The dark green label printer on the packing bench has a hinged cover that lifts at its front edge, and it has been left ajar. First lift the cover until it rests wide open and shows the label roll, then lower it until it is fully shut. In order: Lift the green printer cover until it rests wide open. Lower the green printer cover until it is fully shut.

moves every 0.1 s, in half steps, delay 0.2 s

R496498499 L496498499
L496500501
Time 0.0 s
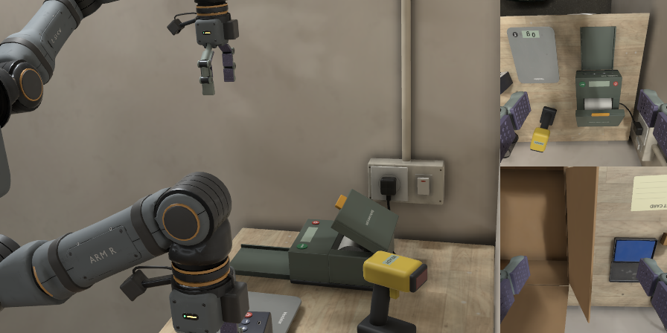C520 R478628415500600500533500594106e406599441 L478579591500600500533500595106e403527625

L503508503501504498500
L515522511502512493500
L529540518503522489500
L541556525506530484500
L554572528509538479500
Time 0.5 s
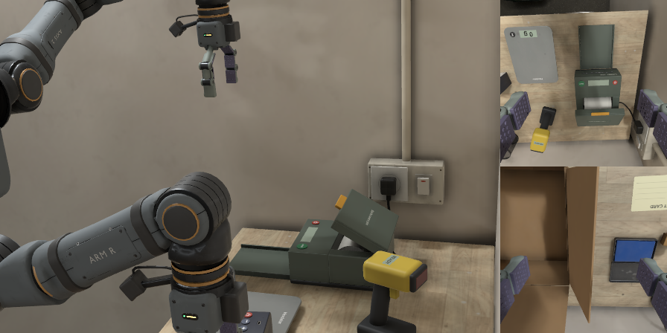C520 R478628415500600500533500594106e406599441 L480580592502600501536499593106e404529626

L562586526512546474500
L569596522515552470500
L574600515519556467500
L576602506522560464500e515626513
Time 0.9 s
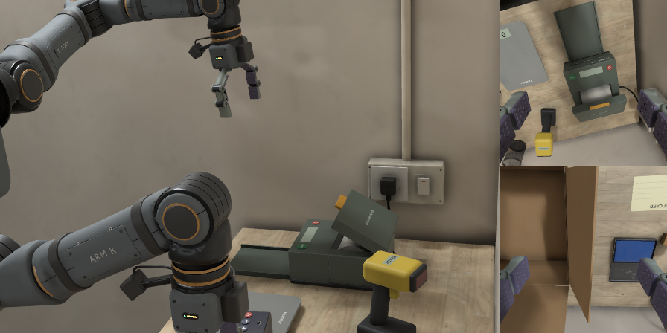C520 R478628415500600500533500594106e406599441 L490593597514599504556489582106e408541630

L573602496528562462500e511636503
L568596483529560460500
L560586475534558461500
L552576467534554461500
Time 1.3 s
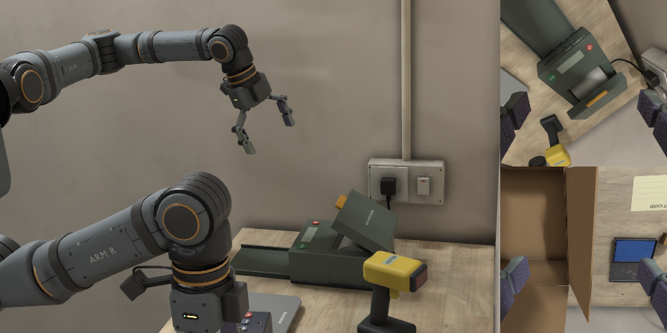C520 R478628415500600500533500594106e406599441 L505613599536593506577466553106e411565632

L542564461536550462500
L531552459535542467500
L523538457534536469500
L515528461531530474500
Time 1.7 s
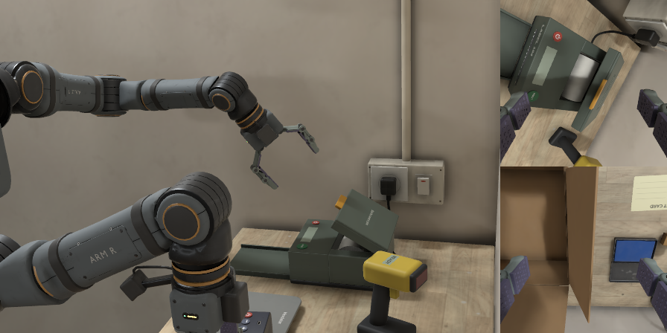C520 R478628415500600500533500594106e406599441 L516629594560580508579440514106e410589628

L508520467526524479500
L504512476521516485500
L502506483512510489500
L498500492507504494500
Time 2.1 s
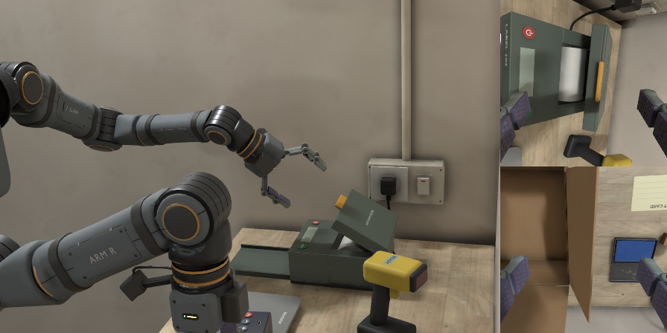C520 R478628415500600500533500594106e406599441 L520635588572568509569429488106e407605621

L497498497
hold
hold
hold
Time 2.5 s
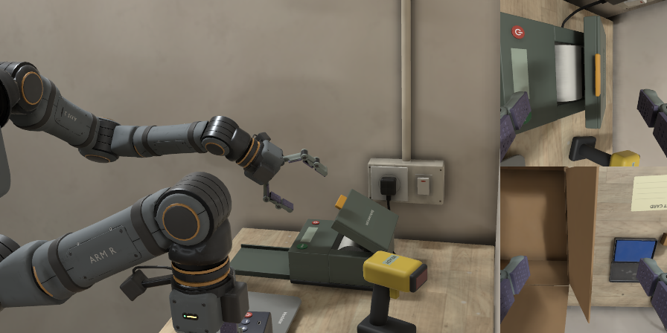C520 R478628415500600500533500594106e406599441 L521637585577563510564426478106e405609618

hold
L496496499
L494494499
L492494500
L494494499
hold
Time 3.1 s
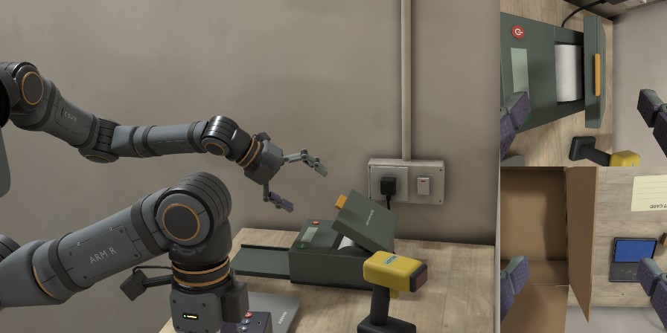C520 R478628415500600500533500594106e406599441 L520636585577563510564426478106e405609618

hold
hold
L507506496500500500460
L520516489500500498460
L535524485500500498460
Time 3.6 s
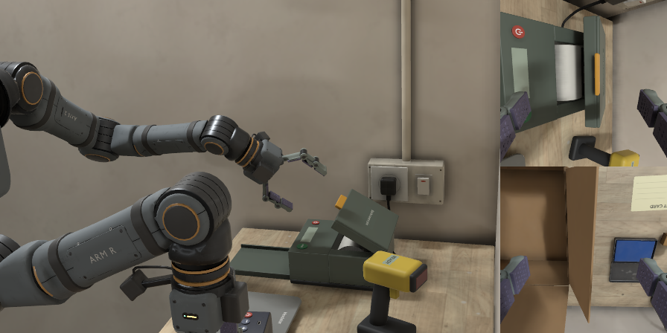C520 R478628415500600500533500594106e406599441 L520636585577563510564426478106e405609619

L543528483
L548528484500500500461
L548526484
L546520485
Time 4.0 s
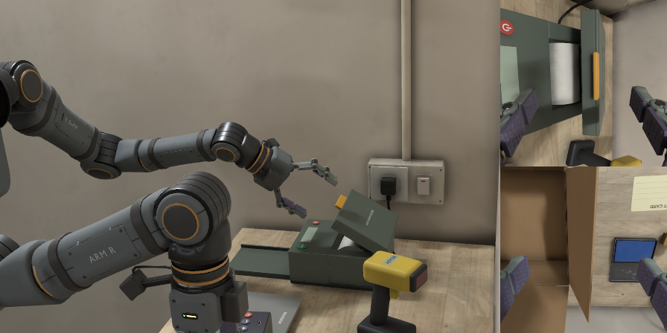C520 R478628415500600500533500594106e406599441 L526641583577563509563426478088e408617609

L543510483
L537490485
L534470486
L534454488
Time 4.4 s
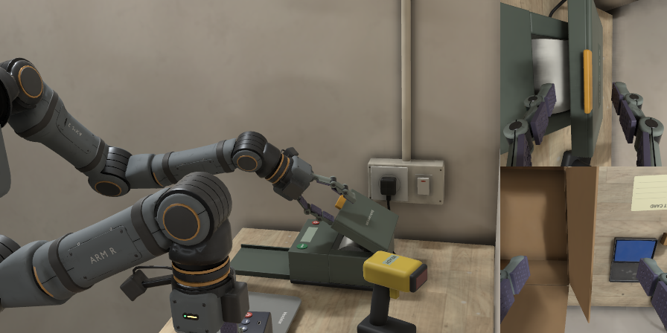C520 R478628415500600500533500594106e406599441 L536645580577563509564426478060e414622597

L539446484
L551444479
L562448477
L573458472
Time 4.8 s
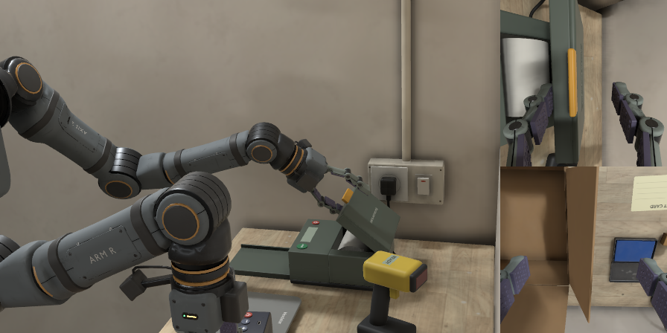C520 R478628415500600500533500594106e406599441 L543639578577563509564426478061e422620591

L579468470
L581484468
L577496469
L560506475
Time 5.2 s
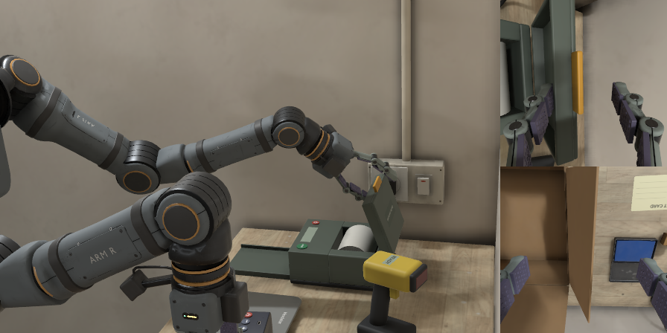C520 R478628415500600500533500594106e406599441 L557631573577563509564426478061e434613579

L541508482
L520506489
L505504495
L488514503
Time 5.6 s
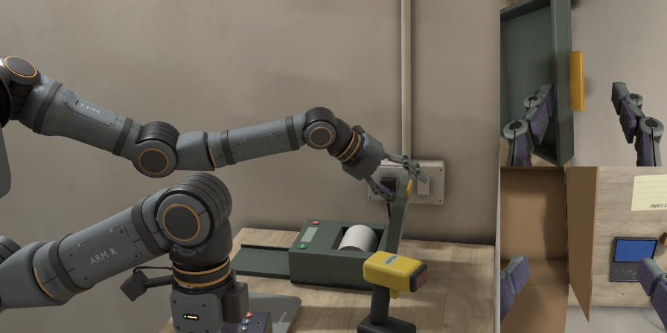C520 R478628415500600500533500594106e406599441 L569632569577564509564426478060e444600569

L479526505
L479524507
hold
hold
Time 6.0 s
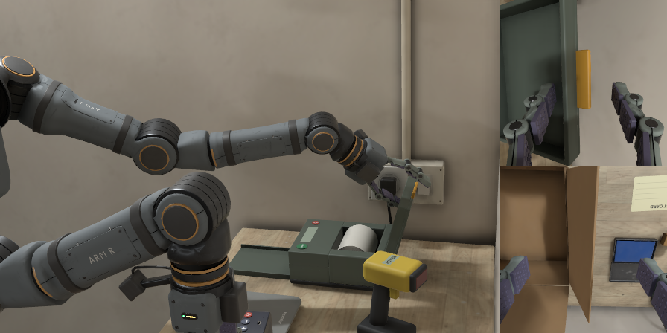C520 R478628415500600500533500594106e406599441 L570635568577563509564426478060e444601568

hold
hold
hold
hold
hold
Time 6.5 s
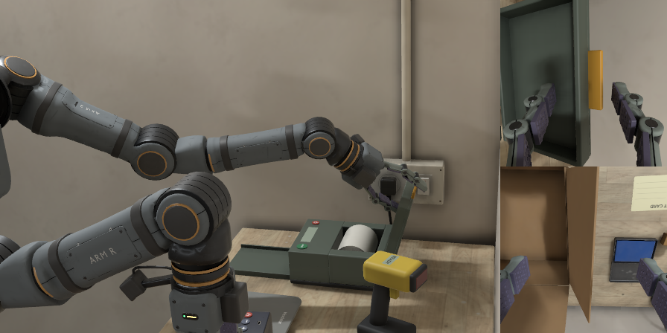C520 R478628415500600500533500594106e406599441 L569637569577563509563426478060e443603569

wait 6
L488506503500500502500
L477512508501500504500
L460504514504500507500
L447486519505500513500
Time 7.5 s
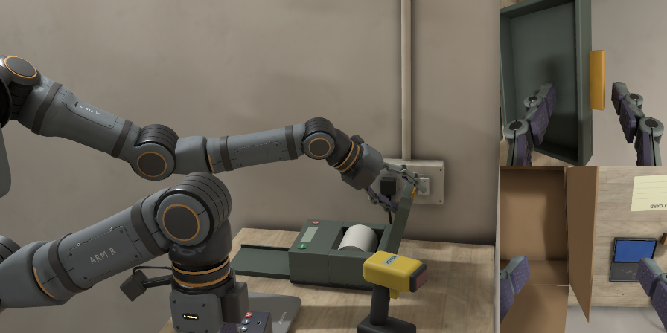C520 R478628415500600500533500594106e406599441 L568638569577564510564426478060e443603569

L426484526507500521500
L411488532509500527500
L398500537505504530500
L395512540499508531500
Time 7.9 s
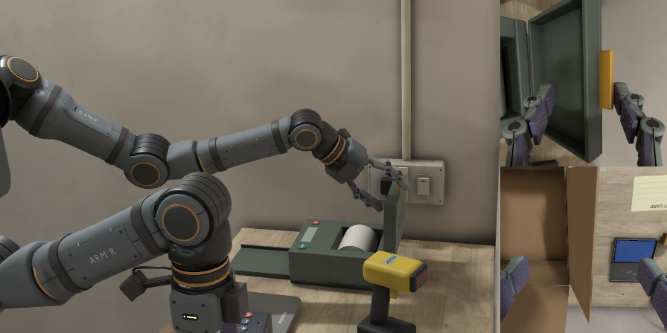C520 R478628415500600500533500594106e406599441 L558635573571570512570433476062e438609574

L398524539494510532500
L408532537494510534500
L421540532493508539500
L432546525493508541500
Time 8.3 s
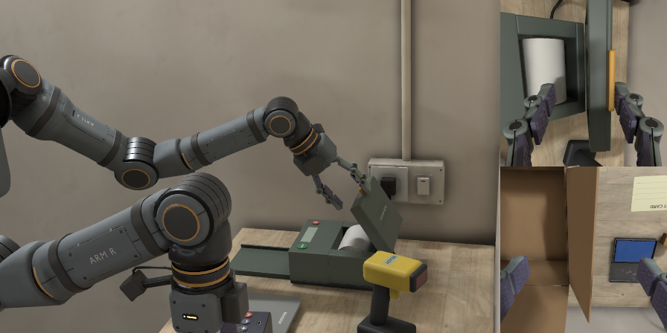C520 R478628415500600500533500594106e406599441 L539638580557582508580447472060e430614587

L447548519493508539500
L458548514494506536500
L472542511494506534500
L479536507493504531500
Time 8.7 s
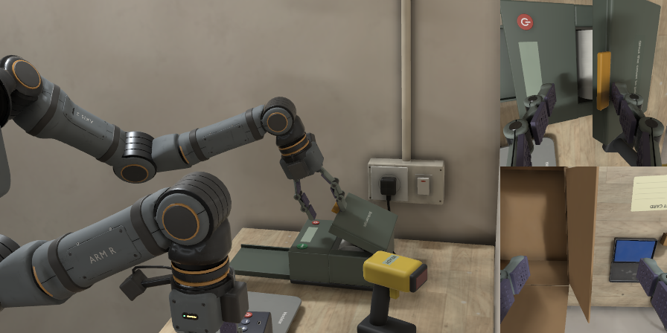C520 R478628415500600500533500594106e406599441 L528647584535593502589467469060e428613593

L487526505494504526500
L488522503495502520500
L492520500497502511500
L492522500499500504500
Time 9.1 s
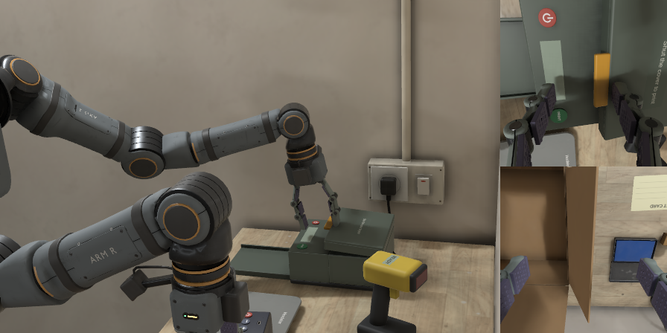C520 R478628415500600500533500594106e406599441 L525654586517599497593483468060e433609590

L494520499
hold
hold
hold
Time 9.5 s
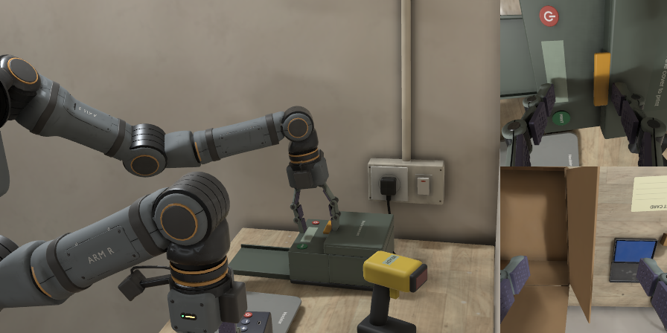C520 R478628415500600500533500594106e406599441 L525656586514599495593485468062e435608588

hold
L492484502
R498498500 L490454502501500504540
L486416503500500502540
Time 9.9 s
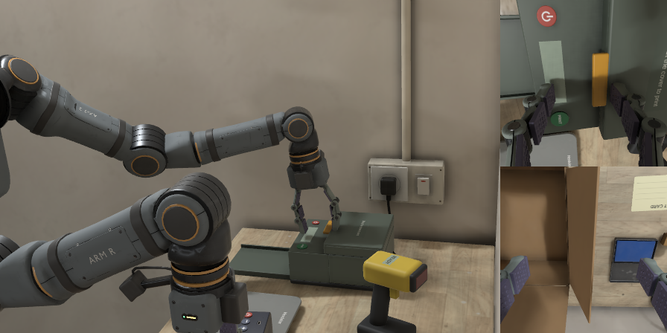C520 R478628415500600500533500594106e406599441 L525657586515599495593484468062e435608588

L477390506500500500540
L458384512500500500540
L445390518500500500537
L439412521500500502500
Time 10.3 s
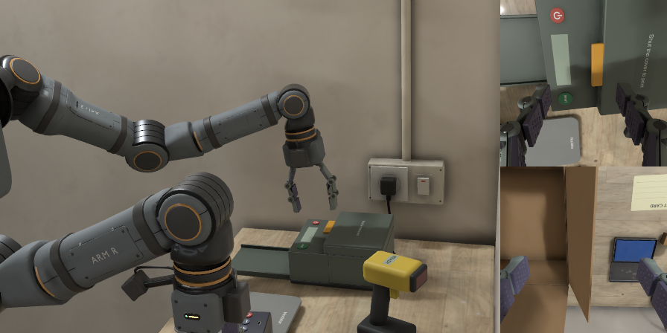C520 R479628415500600500533500594106e406599441 L522642587514599495594485468075e435606591

L445436518
L462464511
hold
hold
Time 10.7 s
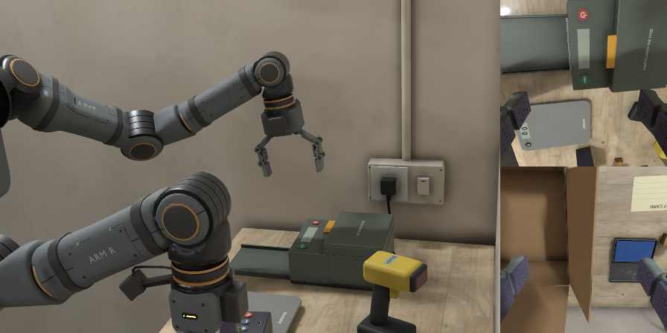C520 R478628415500600500533500594106e406599441 L512627590514599496594486468106e431603602

hold
hold
hold
hold
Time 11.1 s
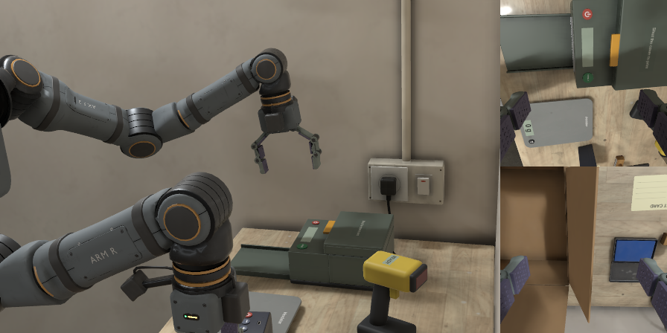C520 R479628415500600500533500594106e406599441 L512626590513599496594486468106e430602604

hold
hold
hold
hold
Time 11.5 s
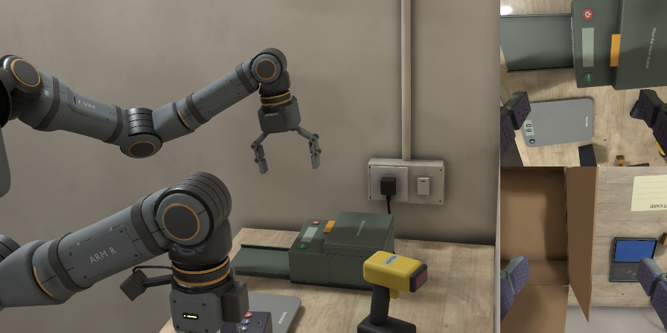C520 R478628415500600500533500594106e406599441 L511626591513599495594486468106e430602604

hold
hold
hold
hold
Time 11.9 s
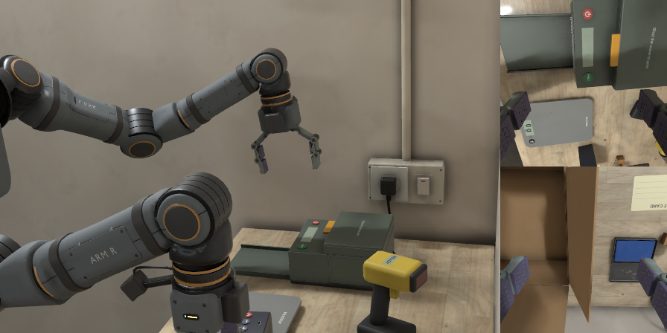C520 R478628415500600500533500594106e406599441 L512626590513599496594486468106e430602604

hold
hold
hold
hold
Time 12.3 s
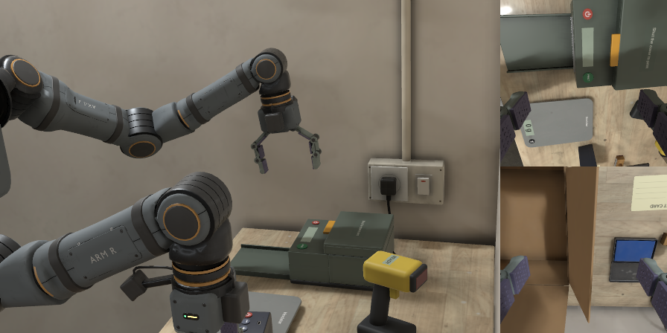C520 R478628415500600500533500594106e406599441 L512626590513599496594486468106e430602604

done
